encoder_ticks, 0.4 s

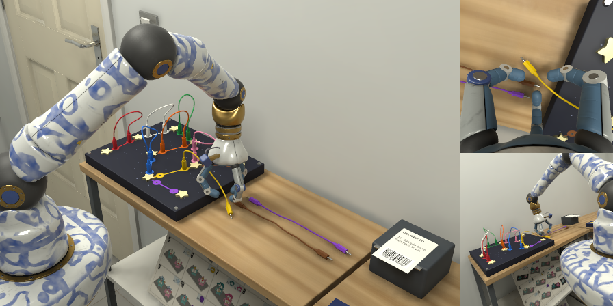R joints 33 46 39 97 -40 63 -49, 507 -81 30, -18 -14 -97, 28 94 -18, 39, tips 0 -28 133, 23 14 133, -24 15 132. Torso joints 544. Base. Camera -247 -901 788, 59 64 -50, 72 -69 -2
2423,2571,2492,3147,1592,2765,1485,39,0,-28,133,23,14,133,-24,15,132,544,0,0,2048

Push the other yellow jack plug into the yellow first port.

2399,2544,2455,3197,1545,2722,1559,30,0,-23,133,19,11,133,-20,12,132,544,0,0,2048
